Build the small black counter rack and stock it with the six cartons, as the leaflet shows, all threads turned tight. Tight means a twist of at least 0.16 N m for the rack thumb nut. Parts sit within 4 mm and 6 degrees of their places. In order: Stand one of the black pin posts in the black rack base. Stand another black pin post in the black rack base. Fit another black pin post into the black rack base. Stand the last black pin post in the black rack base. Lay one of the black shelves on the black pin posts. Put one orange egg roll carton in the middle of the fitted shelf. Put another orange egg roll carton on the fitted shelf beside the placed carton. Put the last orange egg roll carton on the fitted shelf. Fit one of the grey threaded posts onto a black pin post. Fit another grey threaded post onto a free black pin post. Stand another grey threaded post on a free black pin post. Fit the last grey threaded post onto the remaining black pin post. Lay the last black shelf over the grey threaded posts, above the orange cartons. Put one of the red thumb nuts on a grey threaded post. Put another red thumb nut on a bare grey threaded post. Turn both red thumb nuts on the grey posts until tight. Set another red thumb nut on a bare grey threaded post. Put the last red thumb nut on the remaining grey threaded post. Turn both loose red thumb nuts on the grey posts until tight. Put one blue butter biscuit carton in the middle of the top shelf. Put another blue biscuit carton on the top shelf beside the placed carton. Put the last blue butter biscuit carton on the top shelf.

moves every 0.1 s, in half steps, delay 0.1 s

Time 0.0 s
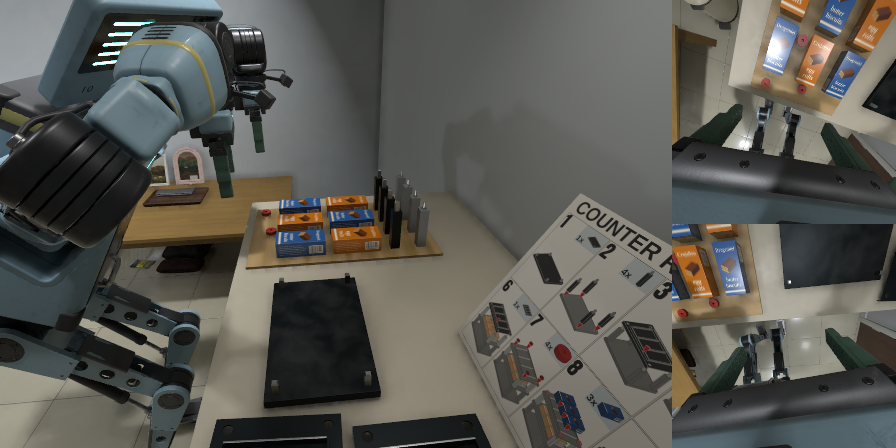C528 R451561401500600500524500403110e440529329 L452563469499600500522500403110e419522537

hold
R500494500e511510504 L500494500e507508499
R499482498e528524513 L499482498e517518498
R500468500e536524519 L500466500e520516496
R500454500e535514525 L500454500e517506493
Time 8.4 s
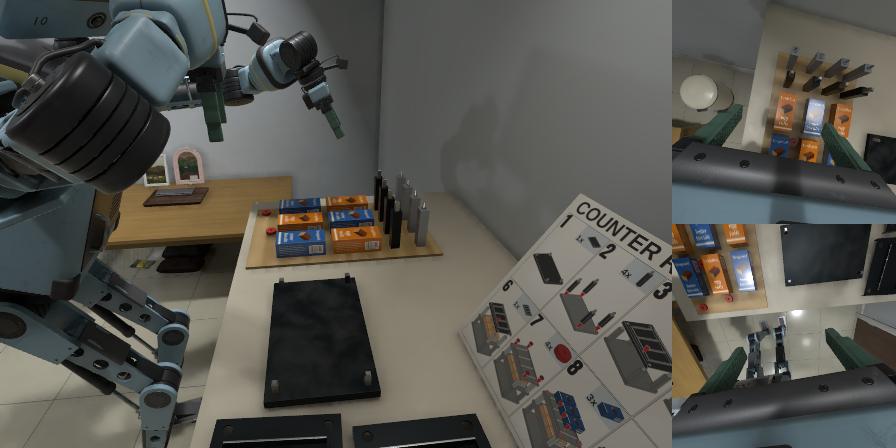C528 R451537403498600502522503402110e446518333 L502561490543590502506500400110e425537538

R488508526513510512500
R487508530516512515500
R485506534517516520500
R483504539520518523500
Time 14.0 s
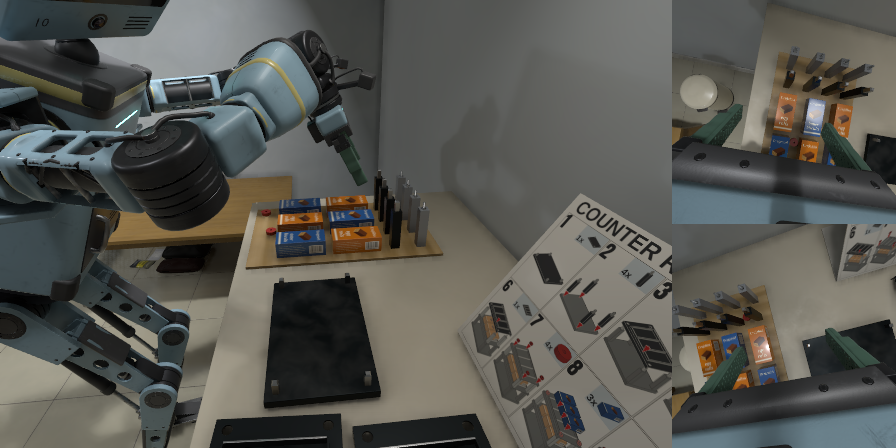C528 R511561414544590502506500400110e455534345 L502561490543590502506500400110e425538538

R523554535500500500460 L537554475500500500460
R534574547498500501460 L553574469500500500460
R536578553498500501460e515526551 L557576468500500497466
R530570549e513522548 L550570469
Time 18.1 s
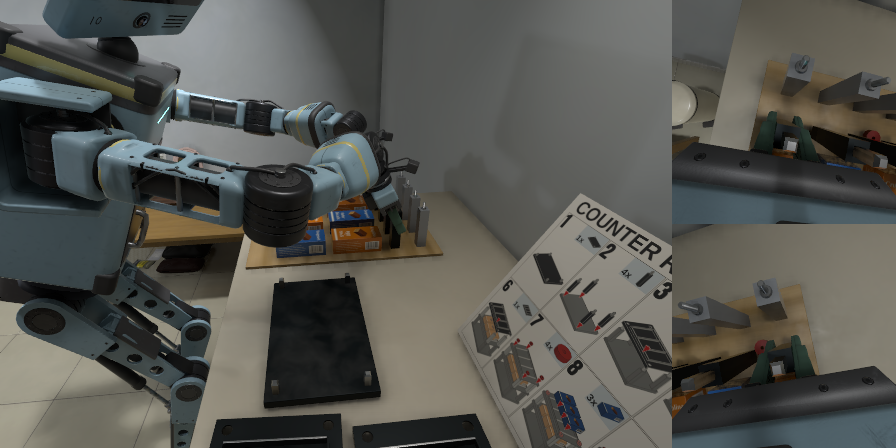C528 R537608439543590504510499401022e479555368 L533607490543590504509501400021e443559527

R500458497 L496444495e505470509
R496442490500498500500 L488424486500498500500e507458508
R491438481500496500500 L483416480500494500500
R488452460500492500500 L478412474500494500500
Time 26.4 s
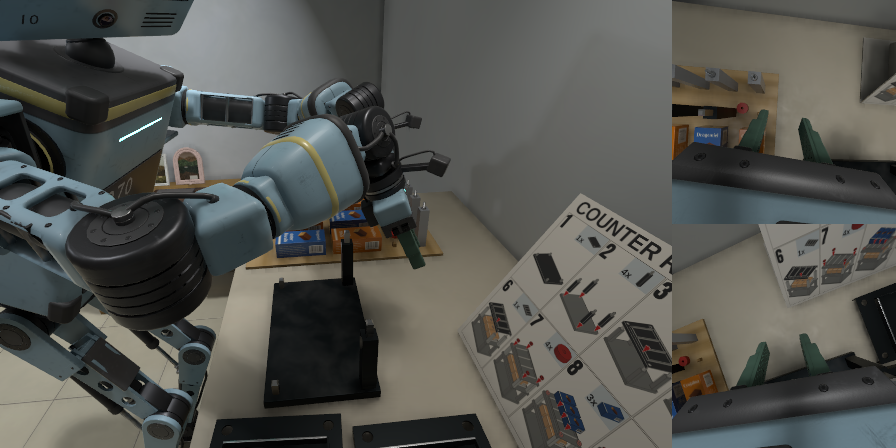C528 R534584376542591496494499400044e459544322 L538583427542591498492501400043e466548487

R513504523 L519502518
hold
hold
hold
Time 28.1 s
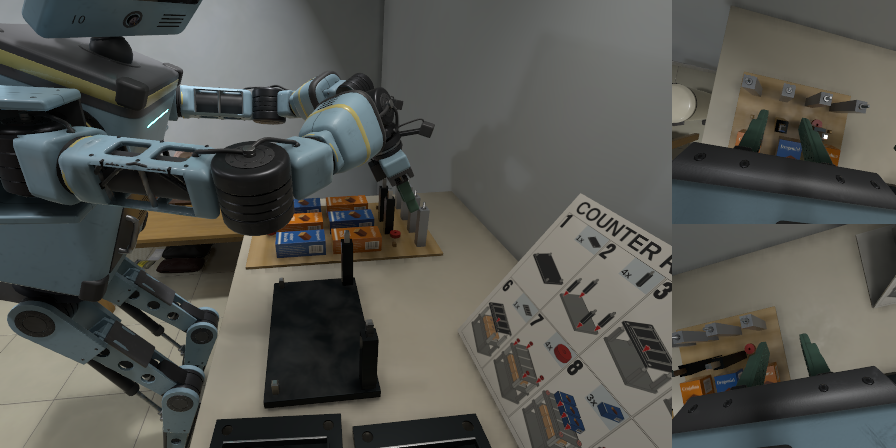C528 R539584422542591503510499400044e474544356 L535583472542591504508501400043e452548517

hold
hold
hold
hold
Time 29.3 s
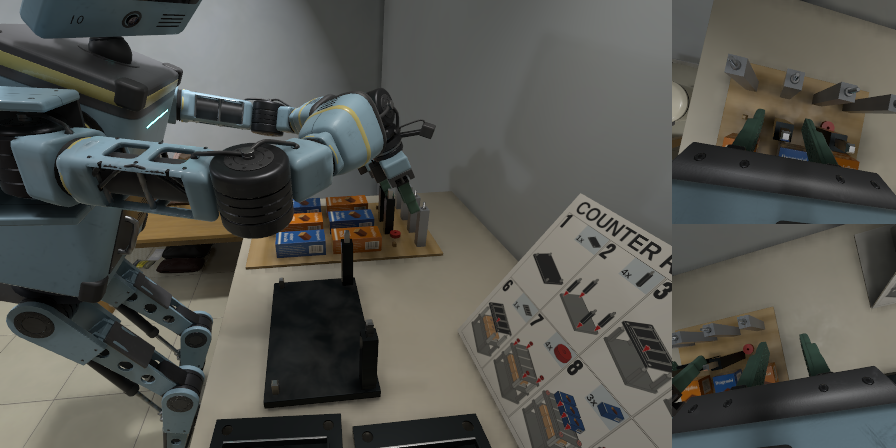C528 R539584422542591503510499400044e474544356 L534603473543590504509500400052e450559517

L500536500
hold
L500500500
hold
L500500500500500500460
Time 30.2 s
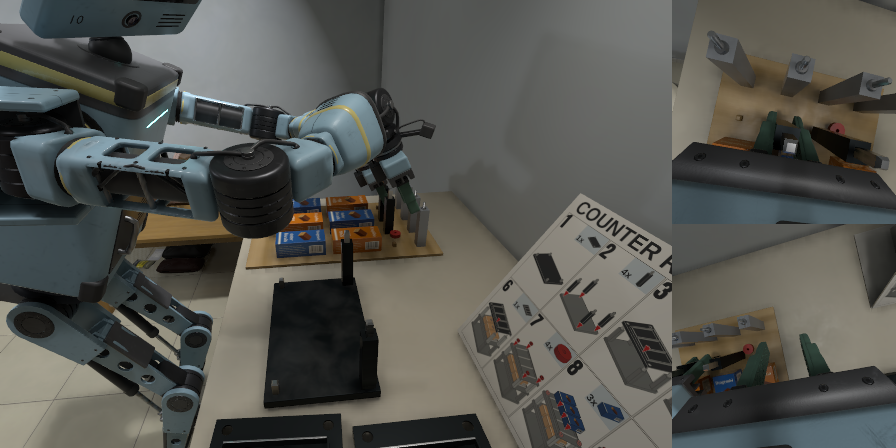C528 R539584422542591503510499400044e474544356 L535608473543590504509500400022e449561517

hold
L500496500
L498472501e504482507
L493446504500498500500e505470514
L478432514500494500500
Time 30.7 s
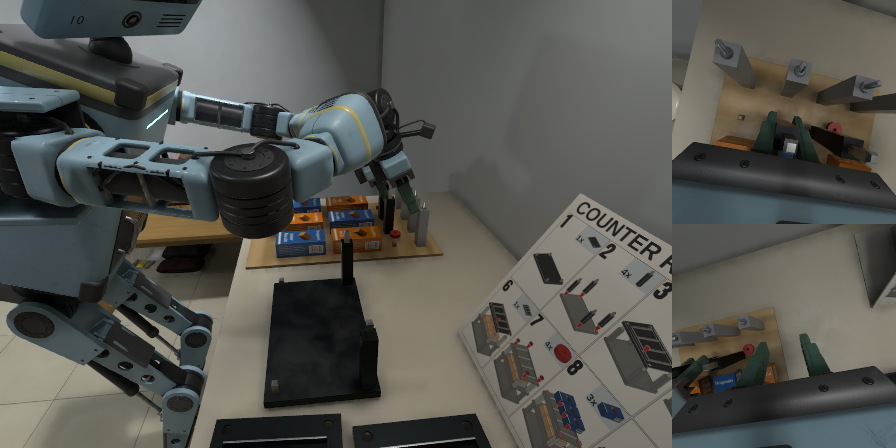C528 R539584422542591503510499400044e474544356 L534602473543590504509500400021e450558519

R498500504 L459436526500492500500
R497500527 L440460537500488500500
R495498555 L423488546498484501500
R492496579 L417502551498484501500
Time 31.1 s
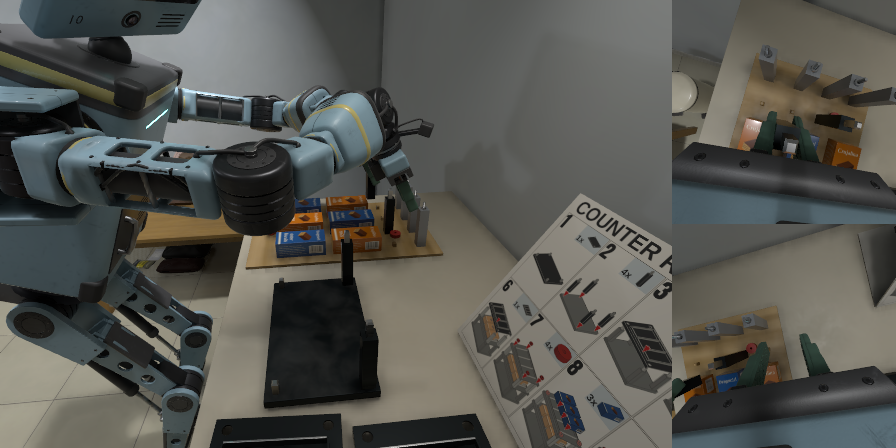C528 R538584428542591503510499400044e475544361 L521592481543590508518500402021e446557532

R491496590 L417502551501484502500e462512568
R491496593 L419502547501484502500e461508561
R491496590502498499500 L422504545498484501500e461508556
R492496576 L434506540498486501500
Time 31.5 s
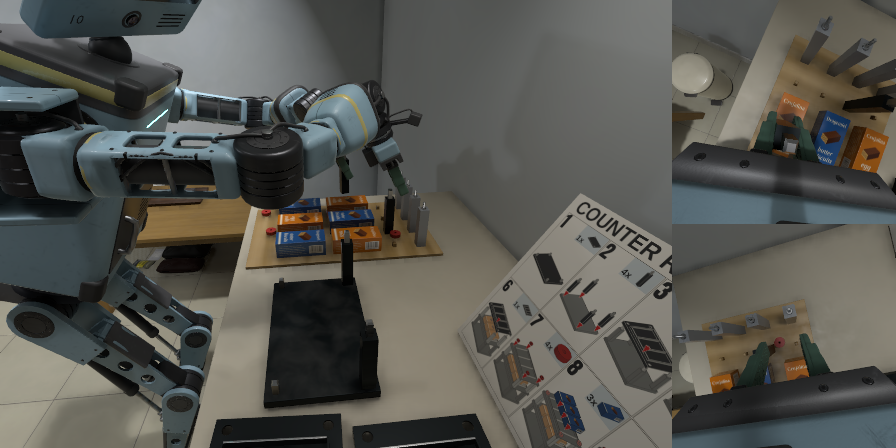C528 R537583448542590504510499401044e476542379 L504593492542590513530500405021e437560546

R493498559 L447508531501490502500
R498496534 L471504515501494502500
hold
L500500500
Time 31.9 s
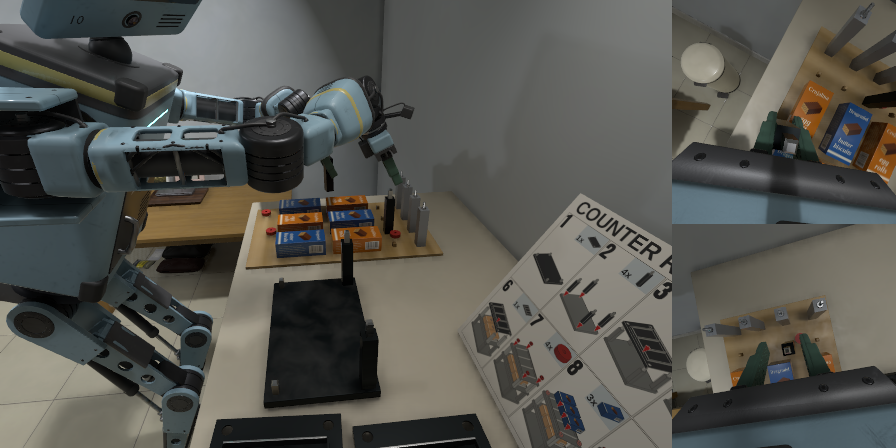C528 R536583456543590504510499401044e476542387 L497593496540590515535501406021e433561550

hold
R500506500500500500509
R498532501
R500560500e499524498
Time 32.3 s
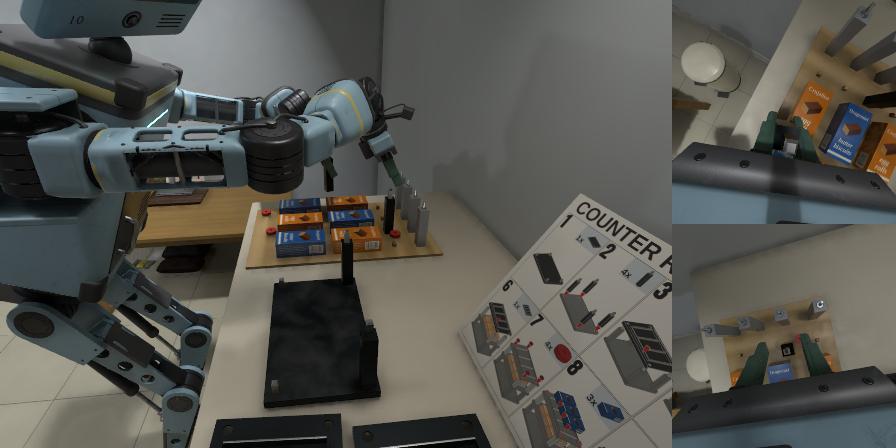C528 R536586456543590504511500401053e476544386 L497593496540590515535501406021e433561550

R502578499e497532497
R502584499
R500582500
R498564501
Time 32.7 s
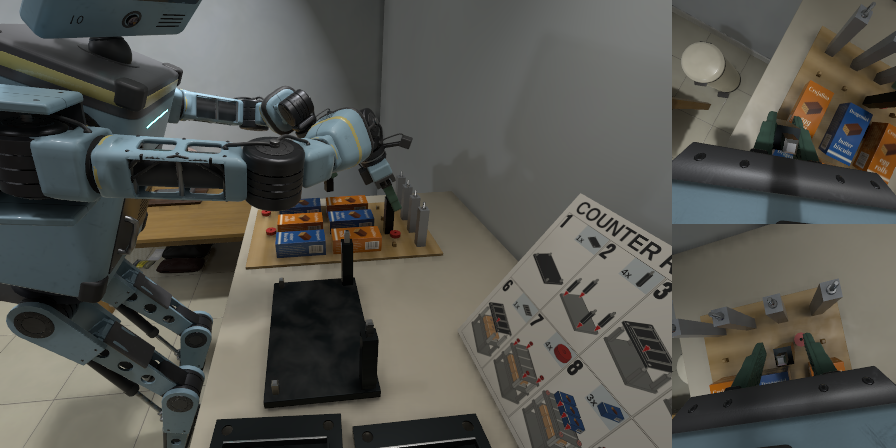C528 R536603456543590504511500401053e475552386 L497594496540590515535501406021e433561550

R498536501
R500512500
hold
hold
R500500500500500500460
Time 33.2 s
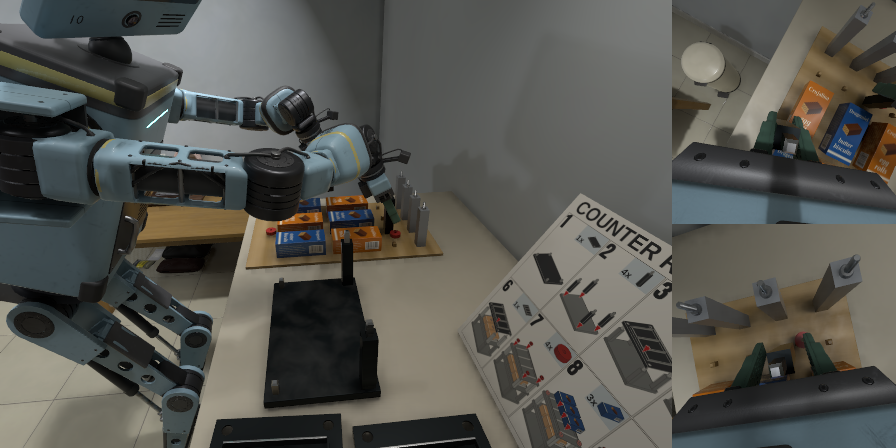C528 R536608456543590504511500401053e474555387 L497593496540590515535501406021e433561550

R500498500500500500460
R500498500500500500460
R500500500500500500463
hold
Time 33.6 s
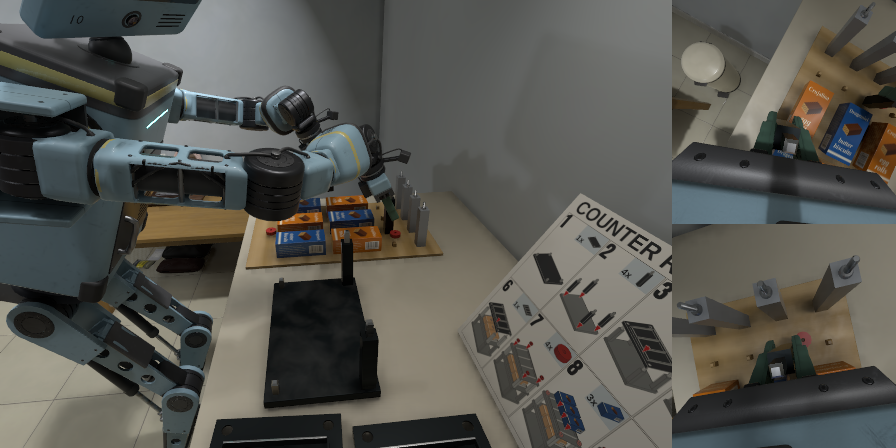C528 R536608456543590504511500401022e474554387 L497593496540590515535501406021e433561550

hold
R500496500 L500500497
R499470498 L503500482
R499442493 L504500465
R495430473500498500500e509462462 L505498451
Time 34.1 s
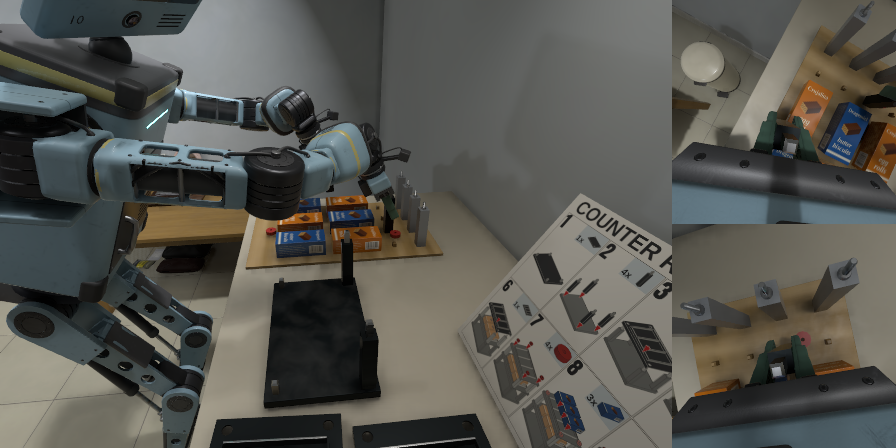C528 R536604456543590504511500401022e475552385 L497594493540590515535501406021e435561547

R489438448498494501500 L507498441
R486462424500492500500 L507498435
R483488408500490500500 L507500432
R481500400498490501500 L507500432
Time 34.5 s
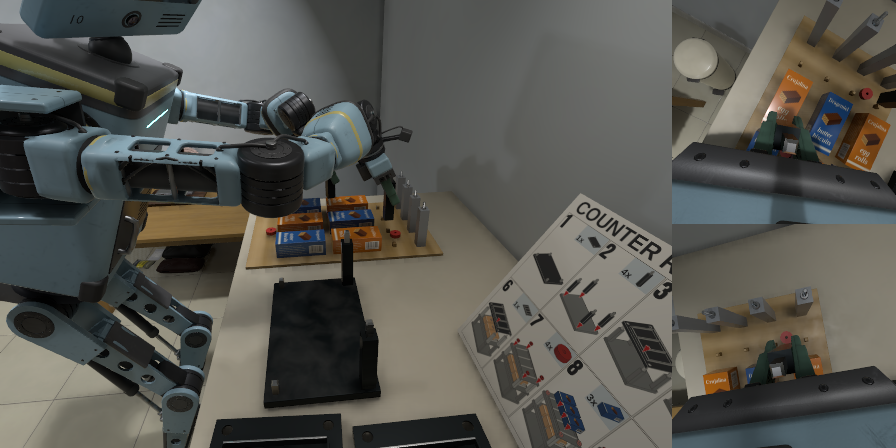C528 R533593443543590506515499401022e476548367 L498593480540590515535501406021e442562536

R481500400500490500500e481500394 L506500434e526494448
R481502402500490500500e474496395 L506500434
R481502402500488503500 L507500432
R481504400500488503500 L507500432
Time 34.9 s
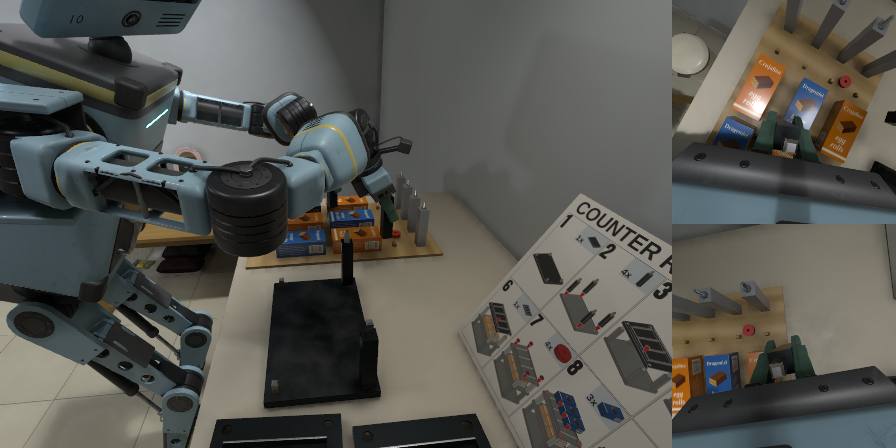C528 R528593418542590510525499403022e470548344 L500594463540590516535501406021e448561524

R482504401500490500500 L508498434499502498500
R482504404500490500500 L507500438
R482504407500490500500 L505500445
R485504420500492500500e453490435 L504498454
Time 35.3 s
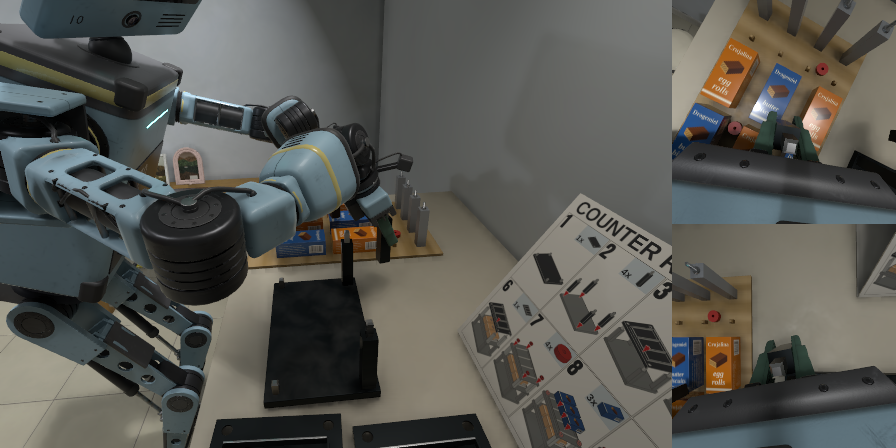C528 R525594399541590513531500405022e459549325 L501594451541590515534500406021e451561511

R488502438500494500500 L504500465
R494500466 L501500480
hold
hold
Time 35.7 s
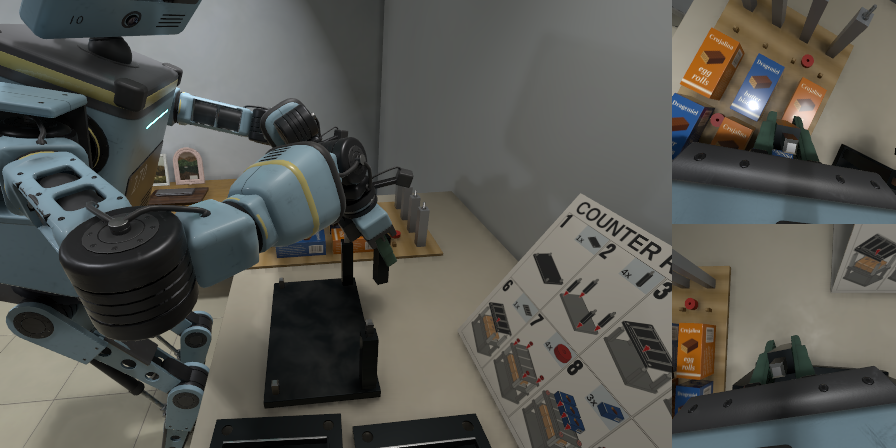C528 R522594388540590515535500406022e454547318 L502593444541590515534500406021e451561506

L501500502
B499499499
B492497489
B479492473
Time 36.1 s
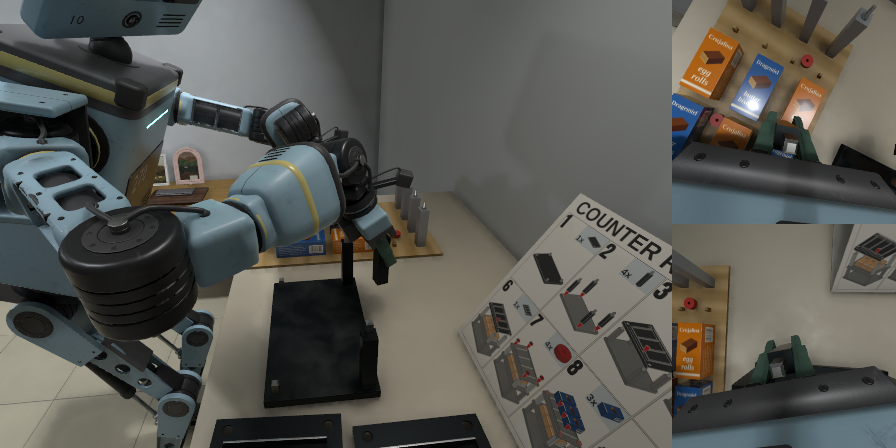C528 R522595387540590514535500406022e451547317 L502594444541590514533500406021e451561505

B466487456
B457484445
B454483441
B458485446
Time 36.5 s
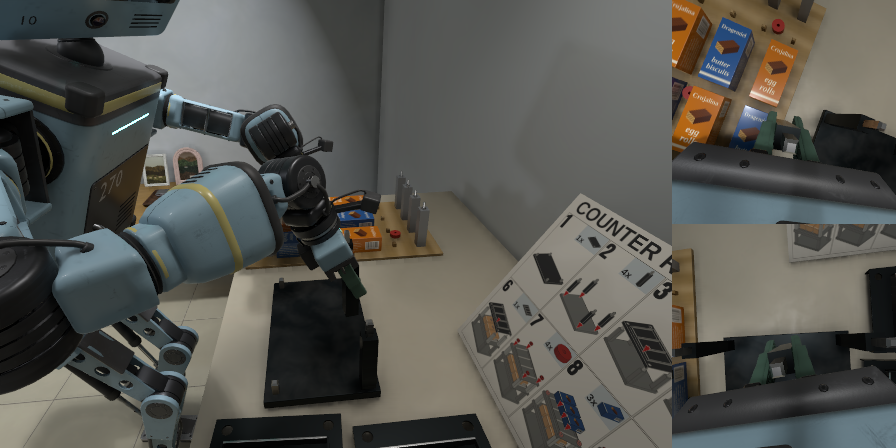C528 R499594357542590509521500402022e416547296 L487593416542590509520500402021e445561482

B467488457
B480493475
hold
hold
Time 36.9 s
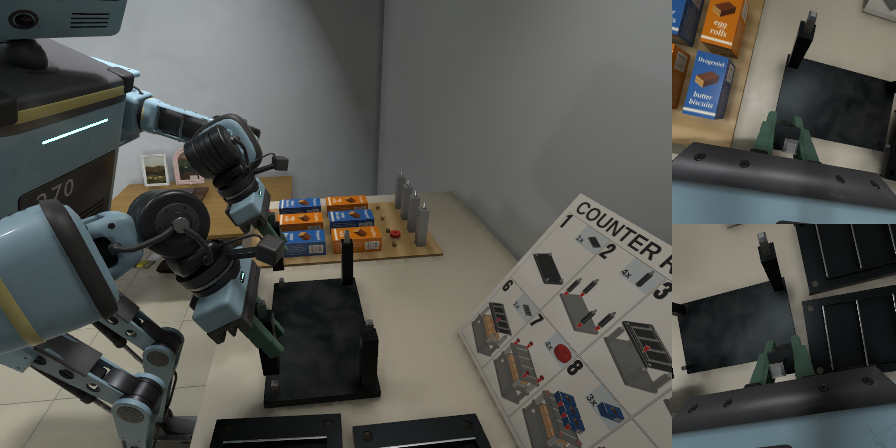C528 R477594337543590504510500400022e394547287 L471593397544590504509500400021e439561470

hold
hold
hold
hold
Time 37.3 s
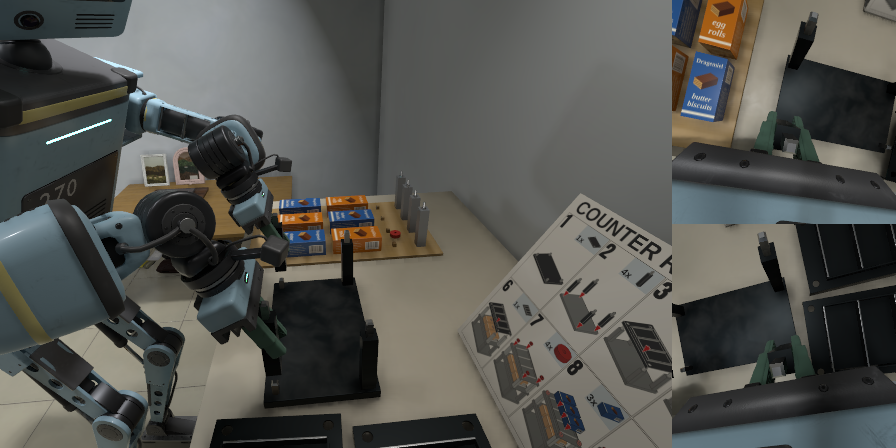C528 R479594338543590504510500401022e395547288 L473594398543590504509500400021e440561470

L500500500501500502500
hold
hold
R499514496 L499514496
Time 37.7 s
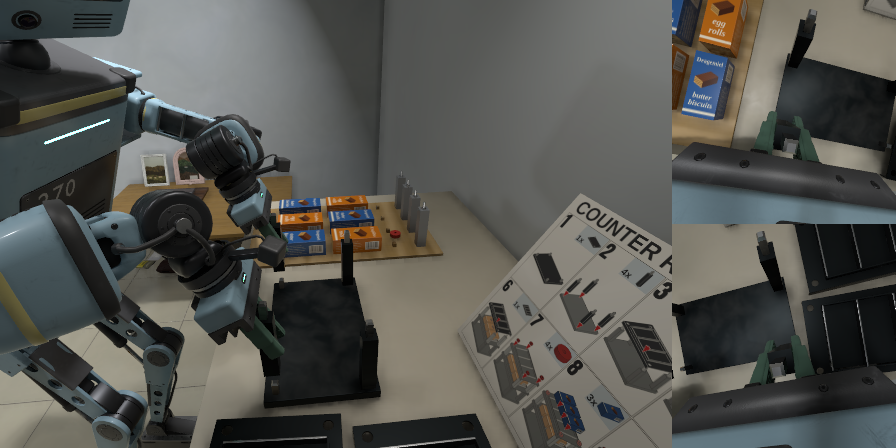C528 R479594338543590504510500401022e395547288 L473594398543590504509501400021e440561470

R500526494 L500528494
R500520497 L500522497
R500506500
L500500500
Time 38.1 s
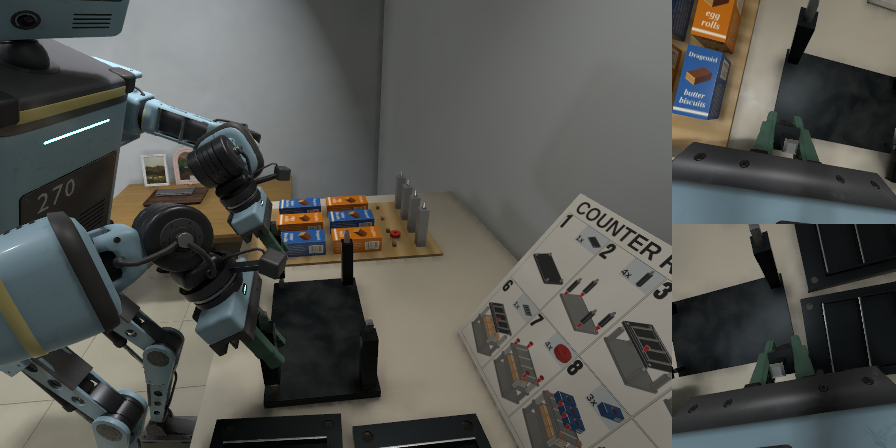C528 R479598337543590504510500401022e394549287 L473597397543590505509501400021e439563470

hold
hold
R502502499500498500500 L500502500
R500506500 L500506500
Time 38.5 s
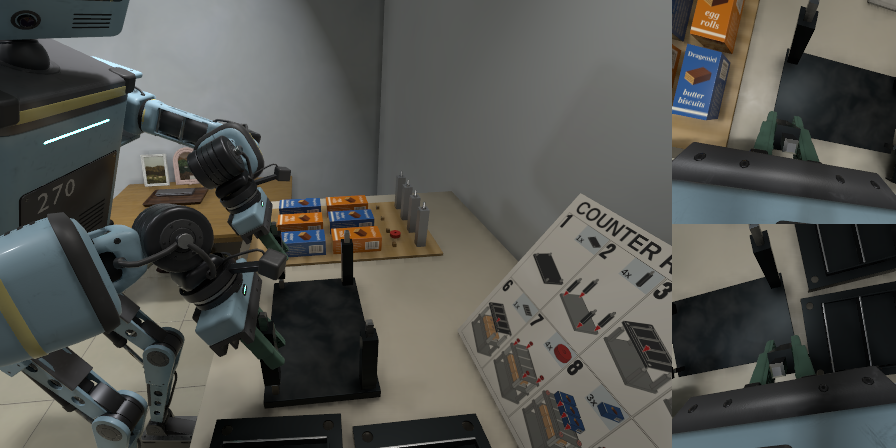C528 R479599337543590504511500401022e394549287 L473598397543590504509501400021e439563469

R500510500 L500510500
R500510500 L500510500
R500510500 L500510500
R500510500 L500510500
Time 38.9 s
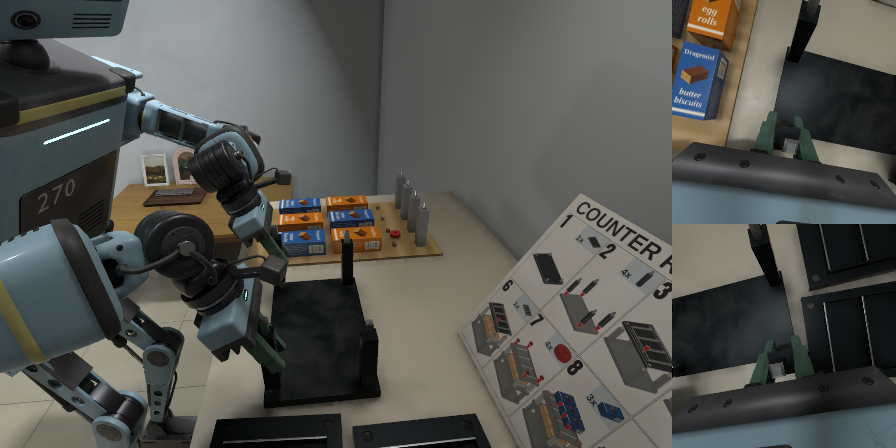C528 R479601337543590505511500401022e394550287 L473600397543590505509501400021e439564470

R500510500500500500500 L500512500500502500500
R500510500 L497512500
R500510500 L497510500500500500500
R500510500 L497510500
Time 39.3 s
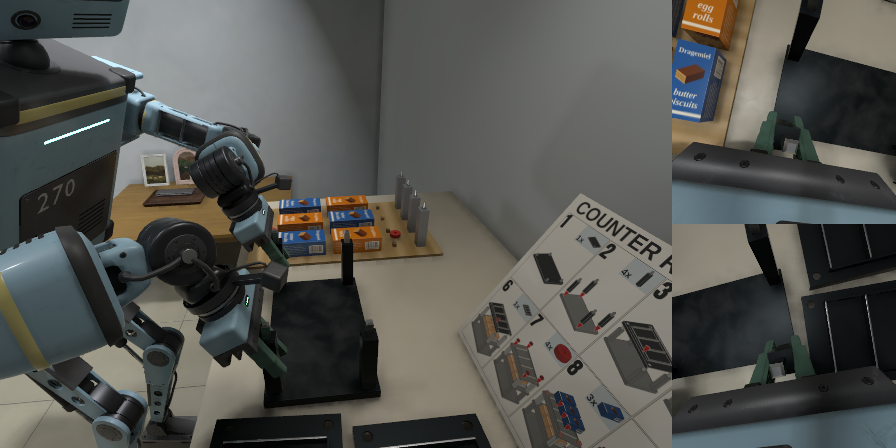C528 R479603337543590505511500401022e394551288 L473602397544590504509501400021e438565470

R500510500 L499510498
R500510500 L499510498
R500510500 L499510498
R498508501 L497510500
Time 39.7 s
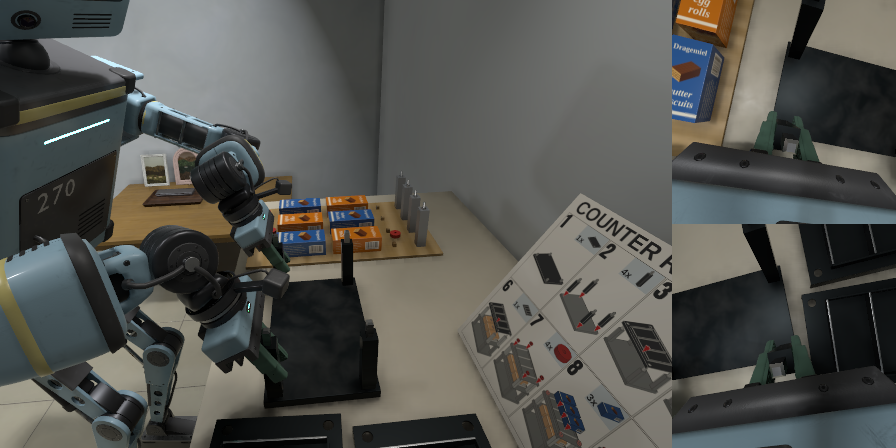C528 R479605337543590505511500401022e394552288 L473605397543590504509501400021e438566470

R497506500
hold
hold
R500500500500500500500 L500500500500500500500
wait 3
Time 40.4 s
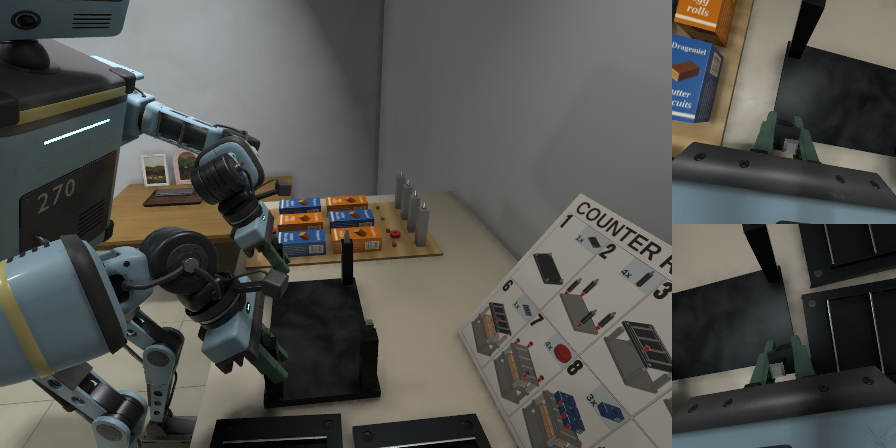C528 R479605337543590504511499401022e394552288 L473605397544590504508500400021e438566470

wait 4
R500500500500500500522 L500500500500500500522
hold
hold
hold
R500494500 L500494500
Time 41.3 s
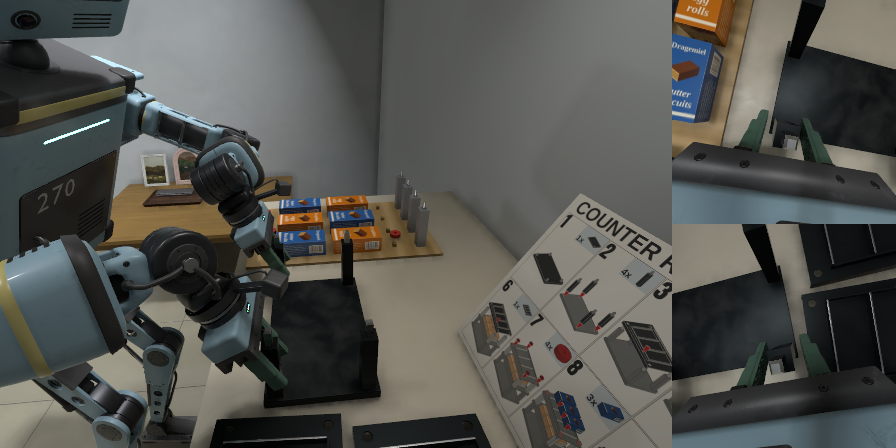C528 R479605337543590504511499401044e394552288 L473605397544590504508500400043e438566470

R500470500 L500470500
R500442500501500502500 L500442500500500503500
R500418500 L500418500e513454494
R501408504 L498408504500500500500e521426503
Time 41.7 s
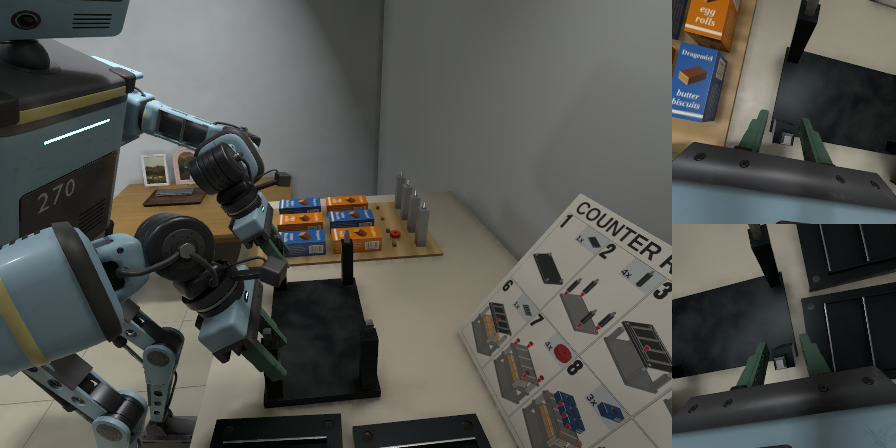C528 R479597337543590505511500401044e394548287 L473596397543590504509500400043e439561469

R507410520498500504500 L497414524e524406527
R514428543498500510500 L497430551e519410555
R527460570499500517500 L495460579e512432583
R534490587497500521500 L493490594e504452601
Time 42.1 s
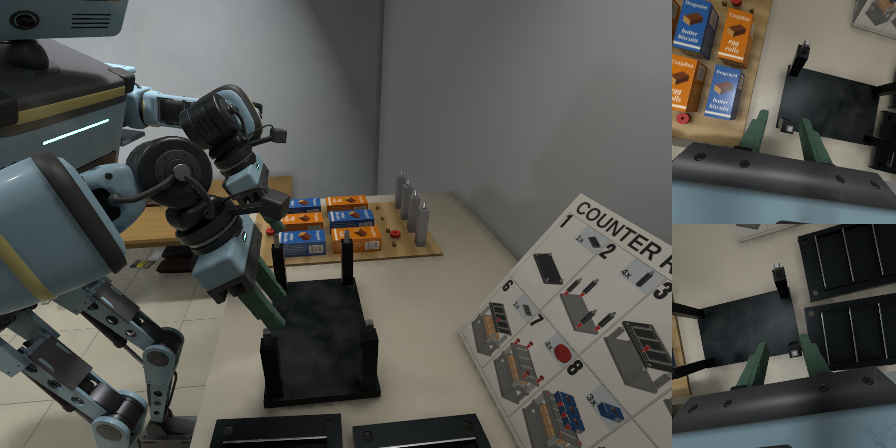C528 R481579344539592504511500401044e405542295 L473578404544590504508500400043e444542481

R537502593497500521500 L491500599e496468602
R533502589499502520500 L490500594e488488596
R526502575499502517500 L489500582e485502580
R522500558499500514500 L493500562e486502560
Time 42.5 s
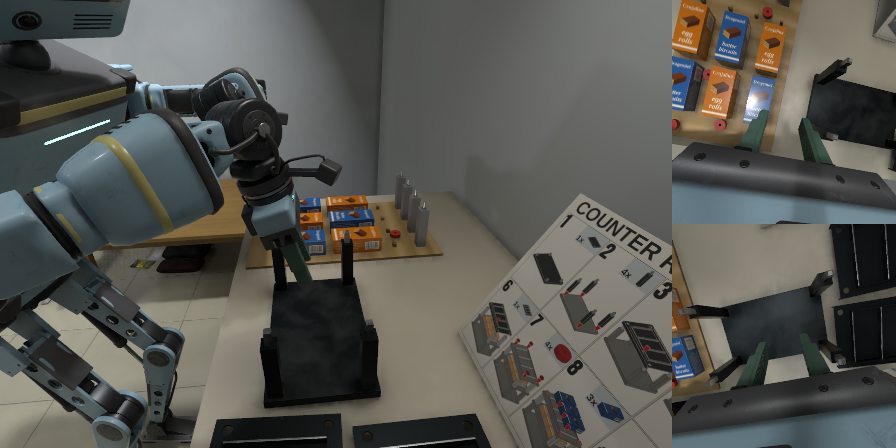C528 R489579363523597503510500401044e421539313 L471578426544590504508500400043e442538502

R511504530 L497504532
hold
hold
hold
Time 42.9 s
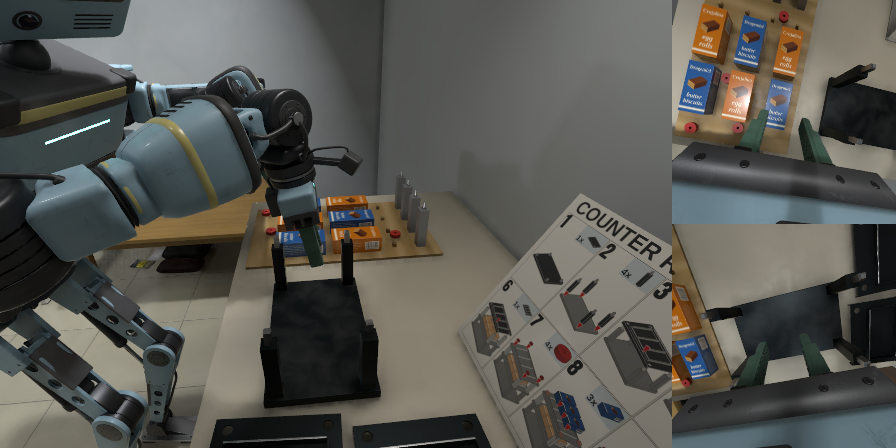C528 R491579369518598502511500401044e424539318 L470578432543590504508500400043e441539506

R496502469500500500540
R494504436500502500540
R489504411500502500535
R487504400e457498439
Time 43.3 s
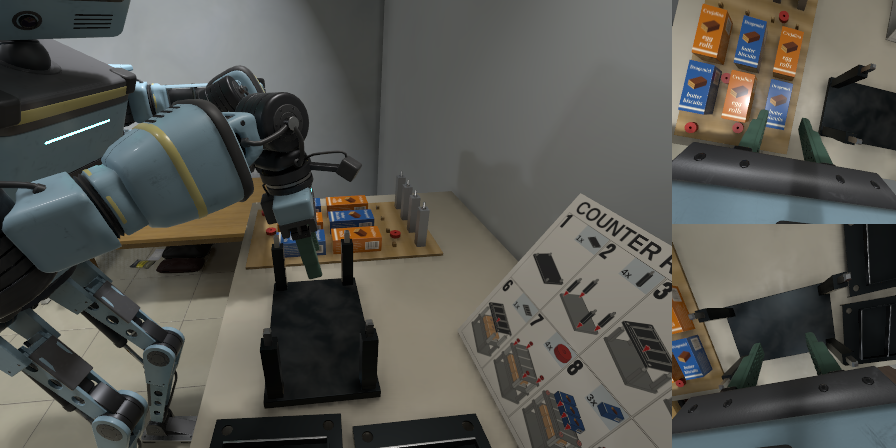C528 R490580360518598502510500400073e419540310 L470578432543590504508501400043e441539506

R485504396500502500500
R487504397
R487506397499502498500
R487510397
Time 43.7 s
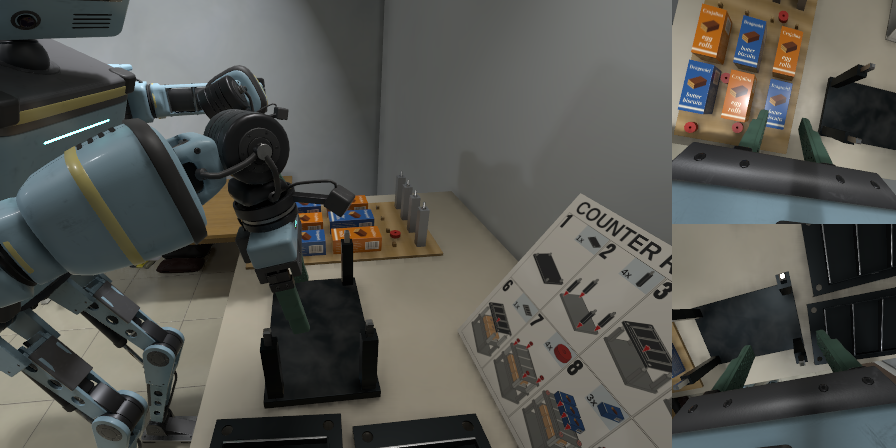C528 R487581337519598502509500400087e409541298 L470578432543590504508501400043e441539506

R488524401500502500500
R489540406500504500500e460508466
R490554413
R490560416
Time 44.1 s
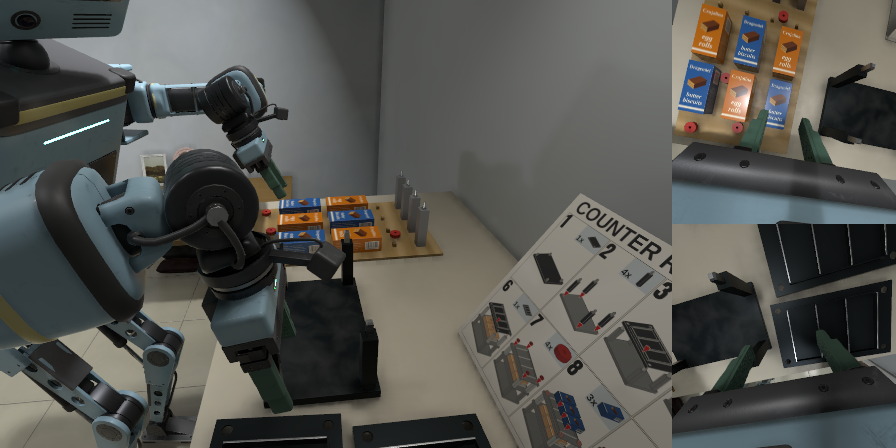C528 R484587315519598501507500400087e400543290 L470578432543590504508501400043e441539506

R490566419499502498500
R491562423
R493552434
R495540449
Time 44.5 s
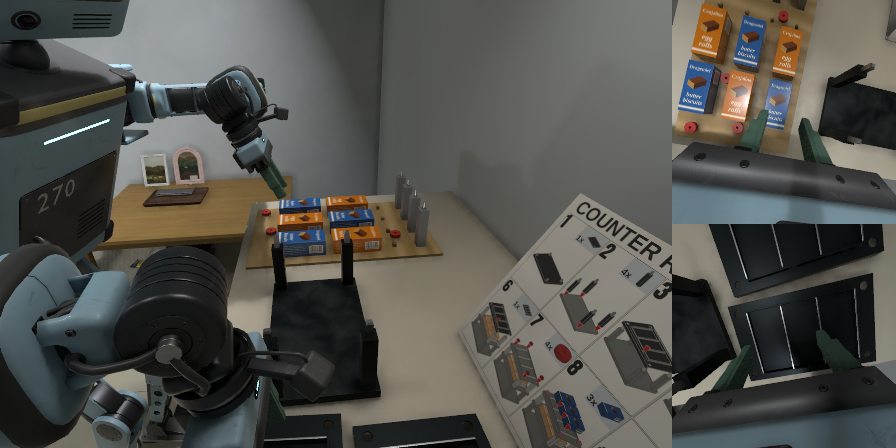C528 R482601298519598501506500400087e394548287 L470578432543590504508501400043e441539506

R496522471
hold
R500500500500502500500
hold
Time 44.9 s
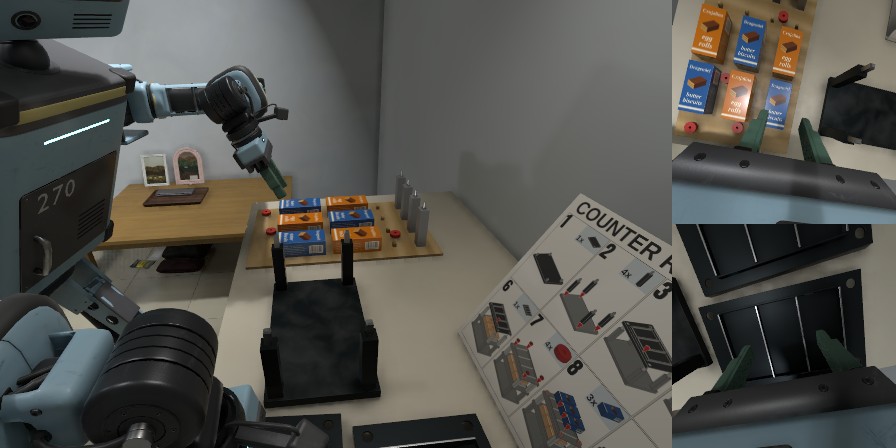C528 R481605293519598501506500400087e393549287 L470578432543590504508501400043e441539506

R500504500
R500524503
R502544506
R503552503e505512506
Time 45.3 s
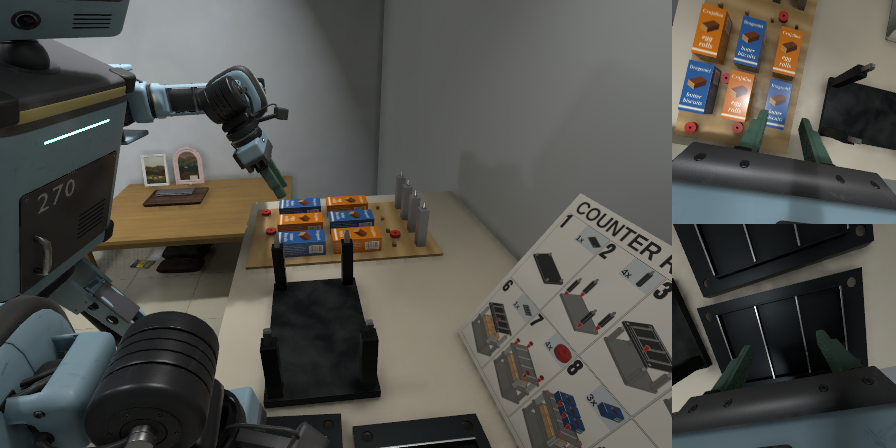C528 R481609293519598501505500400087e394551287 L470578432543590504508501400043e441539506

R501548502
R500528500500502500500
R498510501
R500500500500500500500
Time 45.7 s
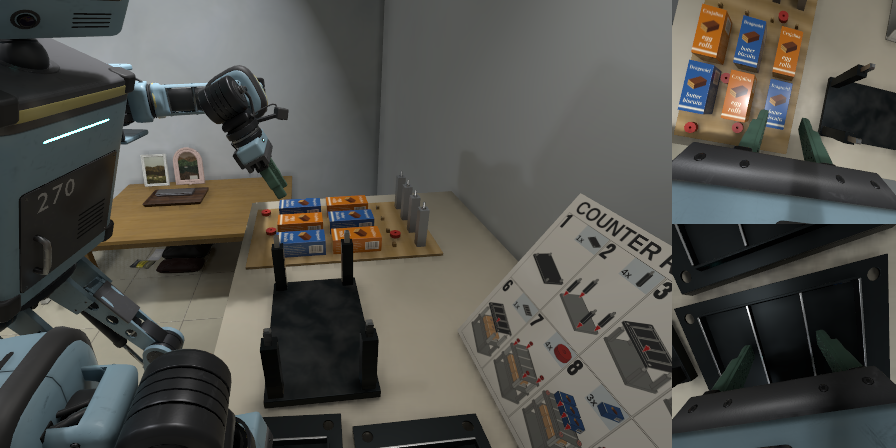C528 R481617293519598501504500400087e394552288 L470578432543590504508501400043e441539506

hold
R500500500
R500500500500500500460
R500500500500500500460
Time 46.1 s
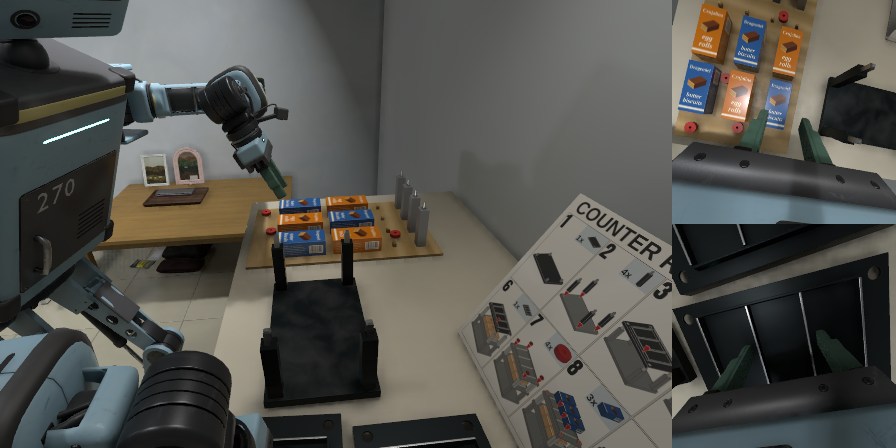C528 R481617293519598501505500400086e394553288 L470578432543590504508501400043e441539506

R500500500500500500460
R500500500500500500490
R500494500500500500490
R500466500500500500490
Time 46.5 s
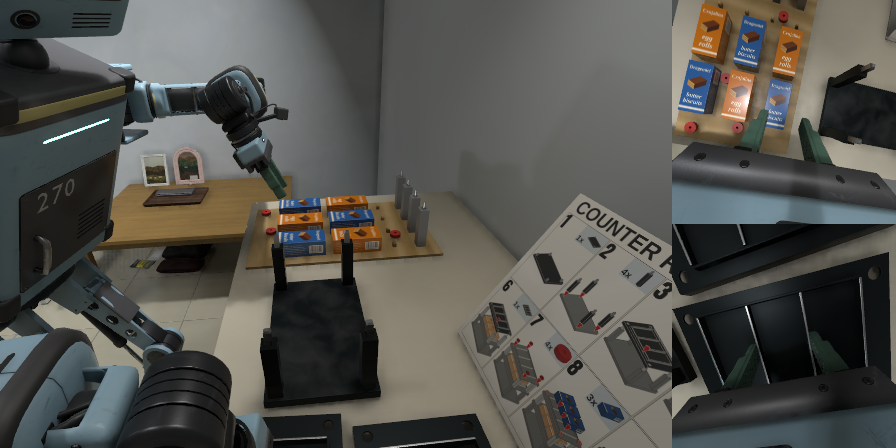C528 R481617293519598501505500400069e394552288 L470578432543590504508501400043e441539506

R501430502
R500404503
R498390501
R498384501
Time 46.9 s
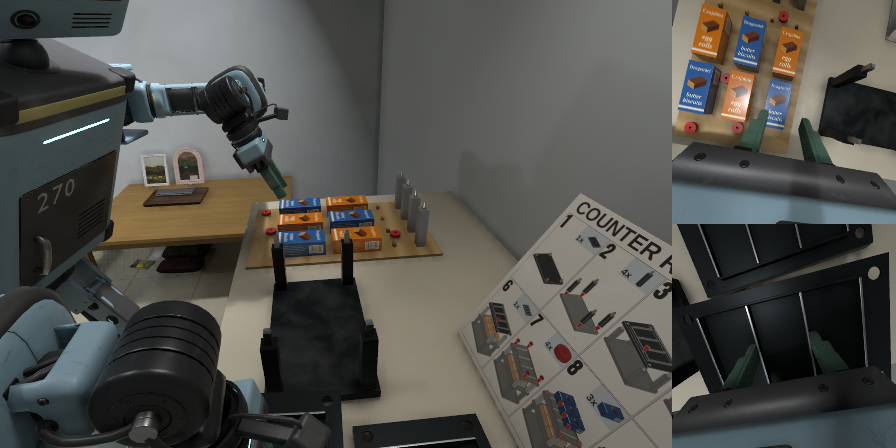C528 R481598293519598501505500400069e394546287 L470578432543590504508501400043e441539506

R500390506e506458500
R504406531500498500500e514462507
R508428560e519474513
R511460589500498500500e527488519
